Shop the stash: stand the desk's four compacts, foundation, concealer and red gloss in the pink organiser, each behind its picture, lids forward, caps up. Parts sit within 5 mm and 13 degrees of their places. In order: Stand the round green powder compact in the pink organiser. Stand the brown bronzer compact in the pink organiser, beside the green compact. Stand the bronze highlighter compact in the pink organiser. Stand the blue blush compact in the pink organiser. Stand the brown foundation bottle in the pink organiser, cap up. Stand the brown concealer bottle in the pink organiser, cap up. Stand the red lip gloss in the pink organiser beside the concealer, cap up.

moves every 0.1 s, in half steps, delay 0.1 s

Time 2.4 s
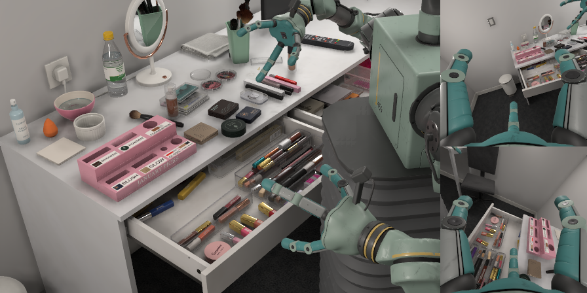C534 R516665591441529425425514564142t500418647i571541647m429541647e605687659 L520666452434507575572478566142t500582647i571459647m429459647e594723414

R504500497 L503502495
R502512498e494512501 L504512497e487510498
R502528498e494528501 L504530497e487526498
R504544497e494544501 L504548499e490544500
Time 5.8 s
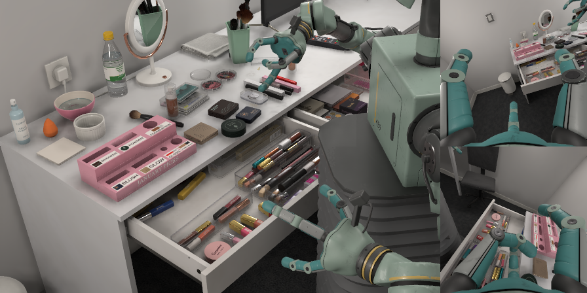C534 R517676590441529425425514564075t500527600i547527647m453527647e605697659 L520677451434507575572478566142t500582647i571459647m429459647e593734414

R494520522524496508500
R488538543542490516500t500501502
R481552561559486521500
R473568581576478526500
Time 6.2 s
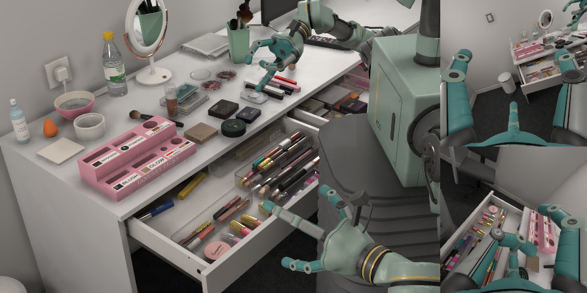C534 R515681595442537428422500563076t500529602i547527647m453527647e604697660 L520677451434507575572478566142t500582647i571459647m429459647e593734414

R466578596588470526500
R464586607594460525500
R464590609598454522500
R465594603597448518500
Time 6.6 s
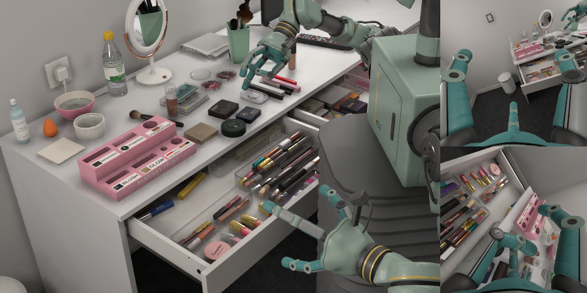C534 R509695611446561442416462538076t500529603i547527647m453527647e601693662 L520677451434507575572478566142t500582647i571459647m429459647e593734414

R467598594594444514500
R472602579591438507500
R478606565586438502500e449470512
R484602542567450499500e457476508
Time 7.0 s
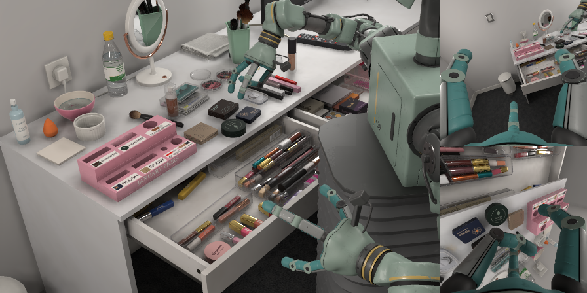C534 R504712628457583465415449484076t500529603i547527647m453527647e595688664 L520677451434507575572478566142t500582647i571459647m429459647e593734414

R488592521542466498500e466492503
R493572503520482498500
R495552497
R499530496
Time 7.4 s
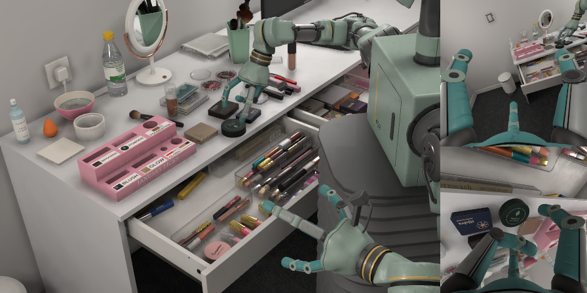C534 R501728632464591479421458456076t500529603i547527647m453527647e590686665 L520677451434507575572478566142t500582647i571459647m429459647e594734414

R501514496
R503502495500502502500
hold
hold
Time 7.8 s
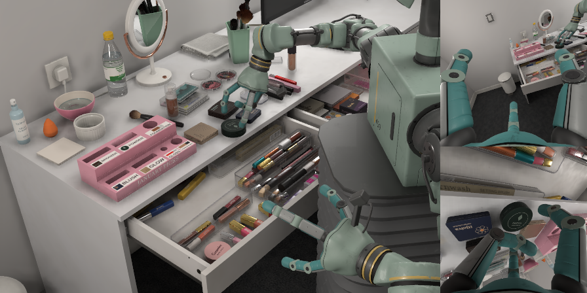C534 R501731632463591479421458455076t500529603i547527647m453527647e590687665 L520677451434507575572478566142t500582647i571459647m429459647e594734414

hold
R504500499
R506504501
R508508500
R508512500
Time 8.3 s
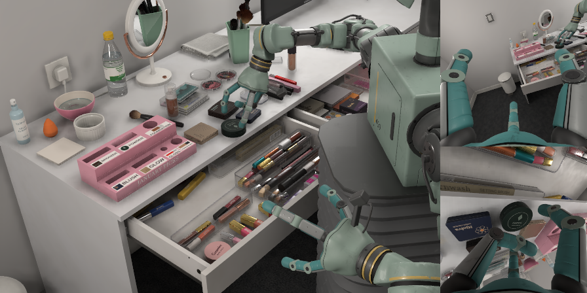C534 R501731632463590479421457456076t500529603i547527647m453527647e590687665 L520677451434507575572478566142t500582647i571459647m429459647e594734414

R508512500500502500500
R508512500
R506512501
R506512501
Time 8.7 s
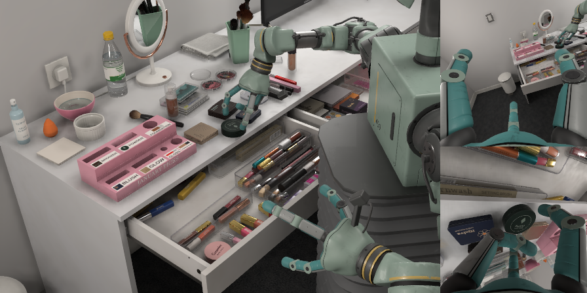C534 R501733633463591480421457456076t500529603i547527647m453527647e591689664 L520677451434507575572478566142t500582647i571459647m429459647e594734414

R506512501
R506512501
R506512499
R506512499
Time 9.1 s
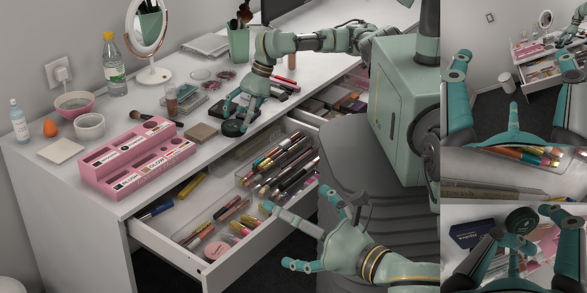C534 R502736633463591480421457456076t500529603i547527647m453527647e592690663 L520677451434507575572478566142t500582647i571459647m429459647e594734414

R506512499
R506514499
R504514497
R504510497
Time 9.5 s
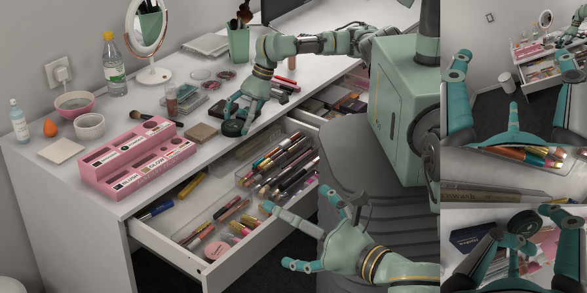C534 R502738633463591480421457456076t500529603i547527647m453527647e593692663 L520677451434507575572478566142t500582647i571459647m429459647e594734414

R504506497
R504502497
hold
hold
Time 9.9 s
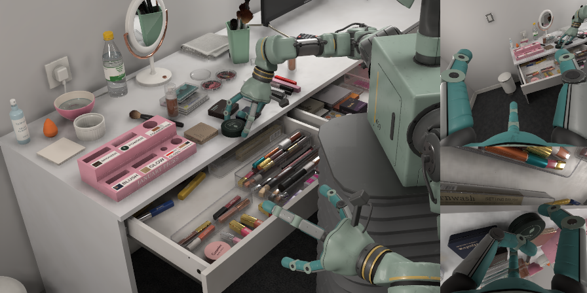C534 R502740633463591480421458456076t500529603i547527647m453527647e593693663 L520677451434507575572478566142t500582647i571459647m429459647e594734414

Ri495497500m505497500
Ri489494500m511494500
hold
Ri490494500m510494500
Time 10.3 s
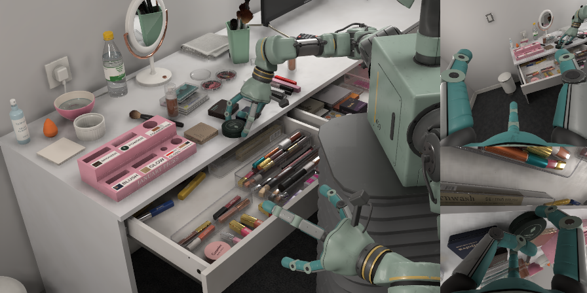C534 R502740633463591480421457456068t500529603i542524647m458524647e593693663 L520677451434507575572478566142t500582647i571459647m429459647e594734414

Ri489495500m511495500
hold
Ri490498500m510498500
Rm510498499
hold
Ri490498499
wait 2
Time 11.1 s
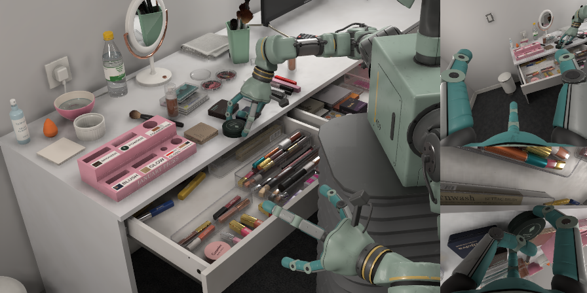C534 R502740633462590480421457456065t500529603i541522648m459522648e593693663 L520677451434507575572478566142t500582647i571459647m429459647e593734414

hold
R504484497
R499466496502500502500
R482440491505492513500
R462420485509482527500
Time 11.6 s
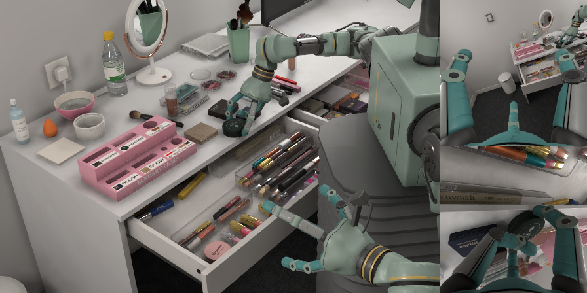C534 R502738633463590480421457456065t500529603i541522648m459521648e593692663 L520677451434507575572478566142t500582647i571459647m429459647e593734414

R436402476517470544500
R416390467523462557500e455506499
R403382462533460565500e447506498
R398380458539458566500e436500498
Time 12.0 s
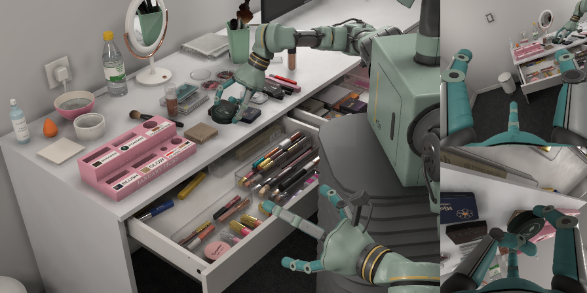C534 R492724630448583480438447443065t500529603i541522648m459521648e589690664 L520677451434507575572478566142t500582647i571459647m429459647e594734414

R396386459547460562500e427484500
R396396459554460559500e416482496
R401418462558464548500e408500485
R408442465562468537500e398538467
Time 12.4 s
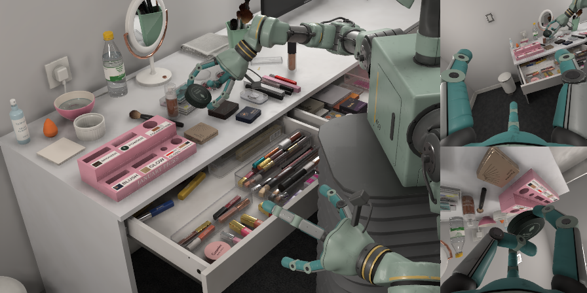C534 R474704623425564483474449418065t500529603i541521648m459521648e578688664 L520677451434507575572478566142t500582647i571459647m429459647e593734414

R414462466565472528500e391562450
R409478462575474518500e373572431
R400486456589474509500e353556416
R393492451601476497500e338540399
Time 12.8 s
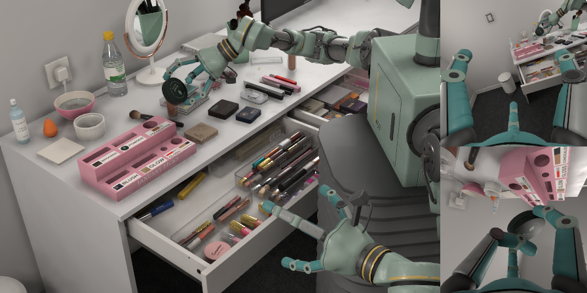C534 R458697619417554491497480402065t500529603i541521648m459521648e561694658 L520677452434507575572478566142t500582647i571459647m429459647e593735414

R394496445608480487500e335522385
R400500446610486479500e344504377
R406504445611490473500
R413504448610494469500
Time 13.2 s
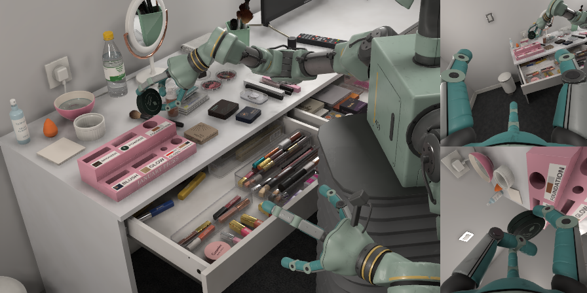C534 R439697611419557514511539408065t500529603i541521648m459521648e534698640 L520677451434507575572478566142t500582647i571459647m429459647e593735414

R418506446608498467500
R432512452598502469500
R445524458584504472500
R466532472559504480500
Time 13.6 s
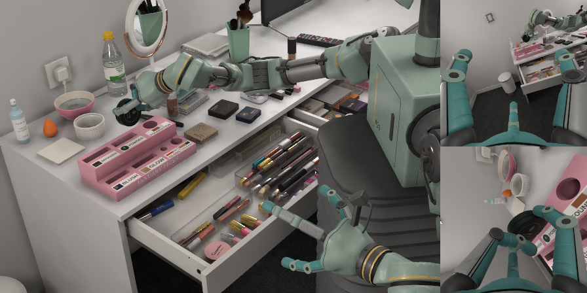C534 R425698604429552547525582448065t500529603i541521648m459521648e515694619 L520677451434507575572478566142t500582647i571459647m429459647e593734414

R485538485
R499530496
R504518497502500500500
hold
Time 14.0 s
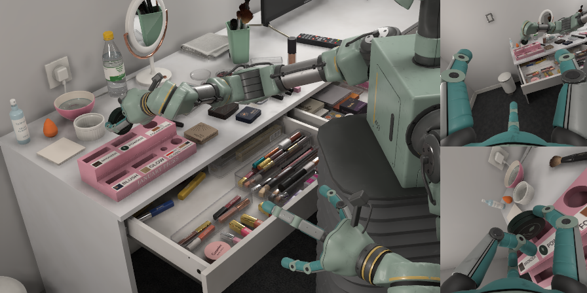C534 R420703601434543561532590471065t500529603i541522648m459521648e510694610 L520677451434507575572478566142t500582647i571459647m429459647e593735414

hold
hold
hold
R506500499
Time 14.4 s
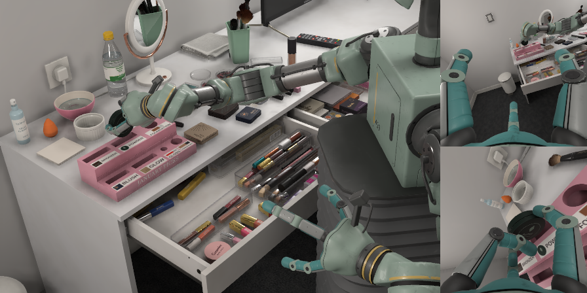C534 R420704601434543561532590471065t500529603i541522648m459521648e510694610 L520677451434507575572478566142t500582647i571459647m429459647e593735414

R506504499
R506508497
R505512495
R505514495
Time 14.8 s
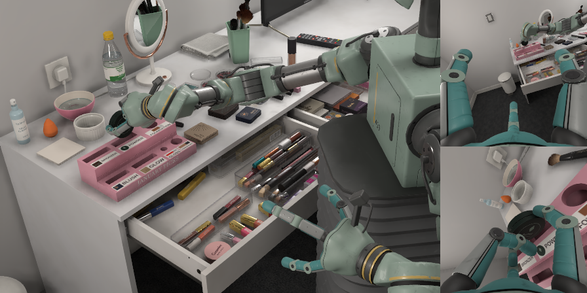C534 R420705601434543561532590470065t500529603i541521648m459521648e510695610 L520677451434507575572478566142t500582647i571459647m429459647e593735414

R505514495
R506512497
R504512497
R504512497
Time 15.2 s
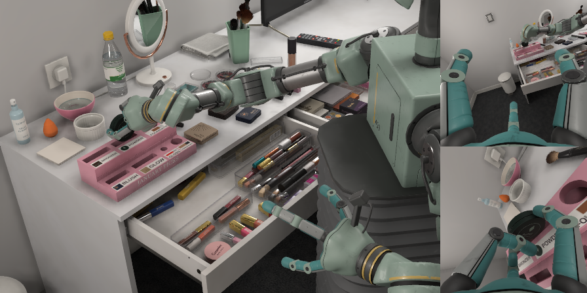C534 R420708601434543561532590470065t500529603i541522648m459521648e511696610 L520677451434507575572478566142t500582647i571459647m429459647e593735414

R504512497
R506512497
R506512497
R506512497
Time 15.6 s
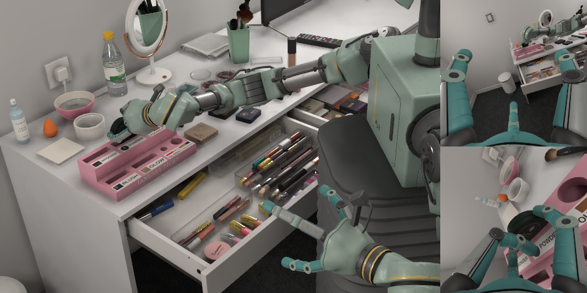C534 R420710601434543561532590470065t500529603i541522648m459521648e511697610 L520677451434507575572478566142t500582647i571459647m429459647e593735414

R504512497
R504514497
R504514497
R506514497
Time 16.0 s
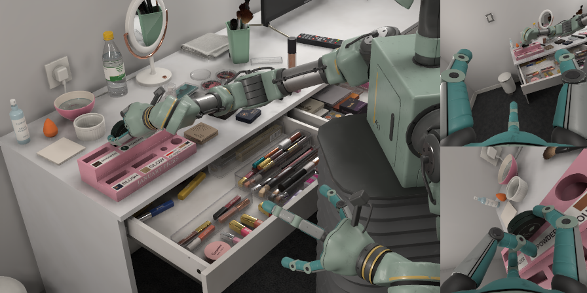C534 R420713601434543561532590470065t500529603i541522648m459521648e512698610 L520677451434507575572478566142t500582647i571459647m429459647e593735414

R506512497
R506510497
hold
hold
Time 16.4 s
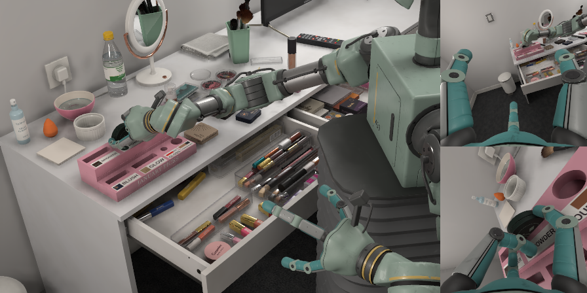C534 R420715600434543561532590471065t500529603i541521648m459521648e512699610 L520677451434507575572478566142t500582647i571459647m429459647e593735414

hold
R504498499
hold
hold
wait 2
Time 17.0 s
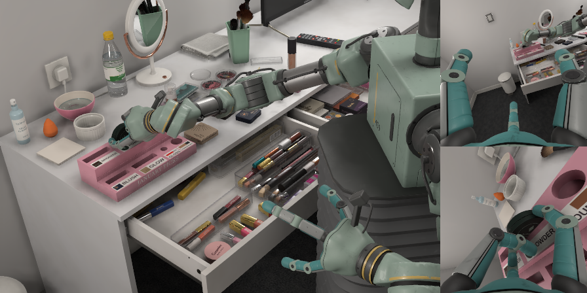C534 R420715601434544561532590470065t500529603i541521648m459520648e512699610 L520677451434507575572478566142t500582647i571459647m429459647e593735414

hold
R504498497i501501500m498502500
Ri506504500m494504500
Ri509505500m491505500
Ri509505500m492505500
Ri501502500m500502500
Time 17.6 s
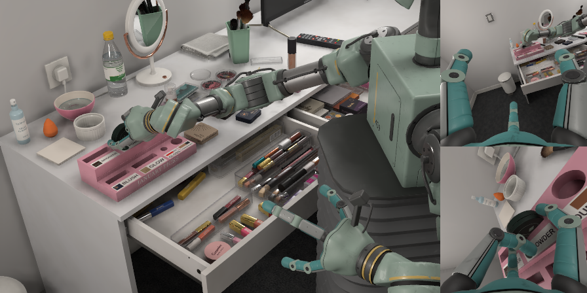C534 R420715601434544561532590470074t500529603i548524648m452524648e512699610 L520677451434507575572478566142t500582647i571459647m429459647e593735414

Ri496500499m504500499
Ri494499499m505499499
hold
Rm502500500
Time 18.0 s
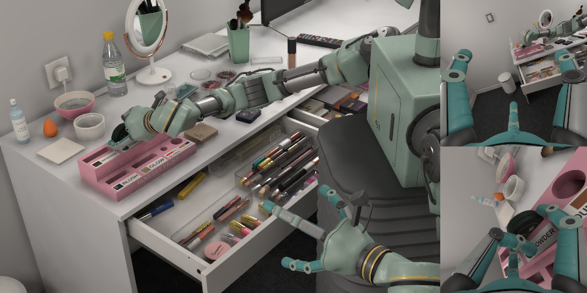C534 R420715601434543561532590470072t500529603i545525647m455525647e512699610 L520677451434507575572478566142t500582647i571459647m429459647e593735414

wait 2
R514488489
R528480478
R550466472497500494500
R569458479489500486500
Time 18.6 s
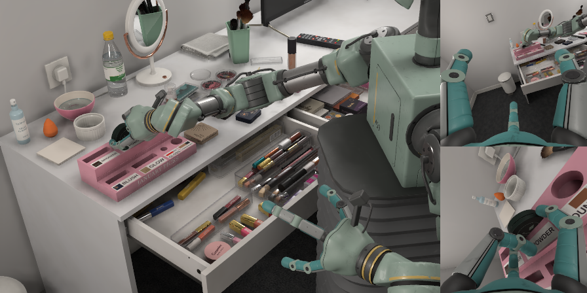C534 R422714600434543561532590470071t500529603i544525647m456525647e512699610 L520677451434507575572478566142t500582647i571459647m429459647e593735414

R590452511478498472500
R605454547468498459500
R604462574467496455500
R591474582470494459500e526488562
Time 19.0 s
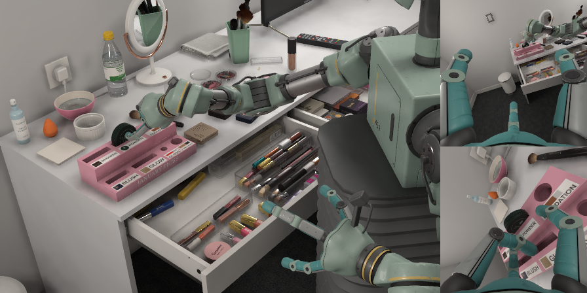C534 R434707600440557556543582462071t500529603i544525647m456525647e515704611 L520677451434507575572478566142t500582647i571459647m429459647e593735414

R573482582473494465500e527438607
R569490595472496463500e538400645
R576500618467498457500e559396648
R581512637464498452500e576412630
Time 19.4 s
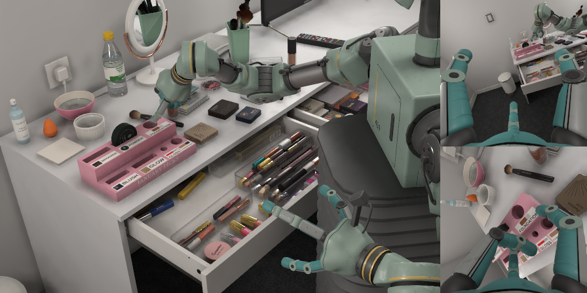C534 R447705614453578542561563452071t500529603i544525647m456525647e520697626 L520677451434507575572478566142t500582647i571459647m429459647e593735414

R581522647460496453500e582434606
R579532648461494457500
R577542646461494459500
R576552640464494460500
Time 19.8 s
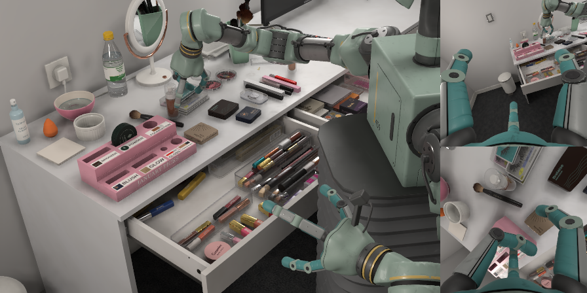C534 R461710638476594523575533443071t500529603i544525647m456525647e535683647 L520677452434507575572478566142t500582647i571459647m429459647e593735414

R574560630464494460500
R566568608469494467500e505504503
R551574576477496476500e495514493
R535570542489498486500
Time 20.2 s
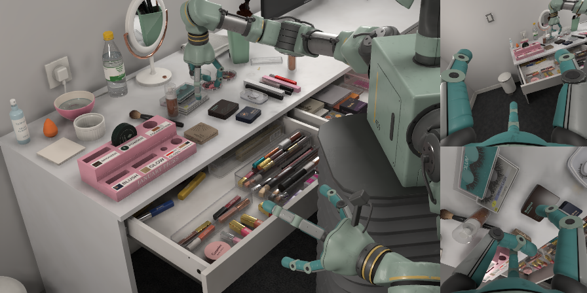C534 R473720660499600502581502441071t500529603i544525647m456525647e543681653 L520677451434507575572478566142t500582647i571459647m429459647e593735414

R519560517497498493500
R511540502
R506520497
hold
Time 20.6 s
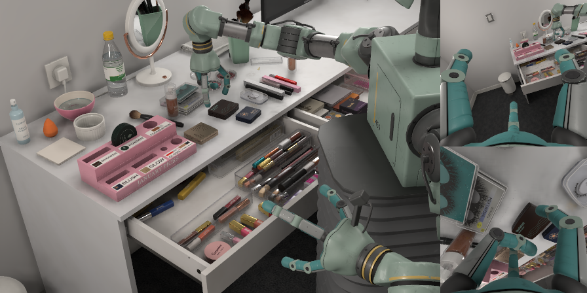C534 R477731665506600496582493443071t500529603i544525647m456525647e544684653 L520677451434507575572478566142t500582647i571459647m429459647e593735414

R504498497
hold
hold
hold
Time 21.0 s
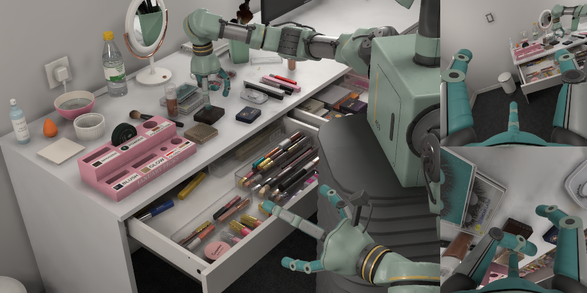C534 R477732665506600496582493443071t500529603i544525647m456525647e544685653 L520677451434507575572478566142t500582647i571459647m429459647e593735414

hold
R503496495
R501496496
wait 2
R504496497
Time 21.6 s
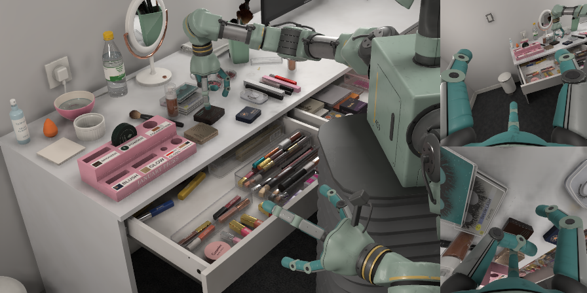C534 R477732665506600496582493443071t500529603i544525647m456525647e543685653 L520677451434507575572478566142t500582647i571459647m429459647e593735414

hold
hold
R497484493
R485476485
R464482472500496500500
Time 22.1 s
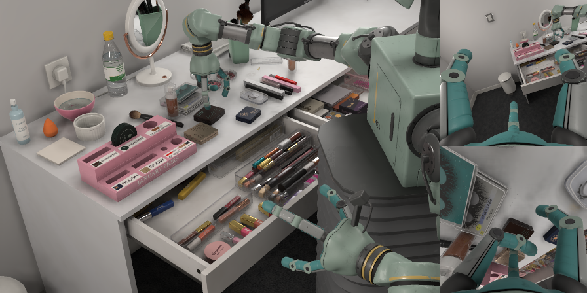C534 R477732665506600496582493443071t500529603i544525647m456525647e543685653 L520677451434507575572478566142t500582647i571459647m429459647e593735414

R452496462500494500500
R450508463500494500500
R461510469500496502500
R480506479
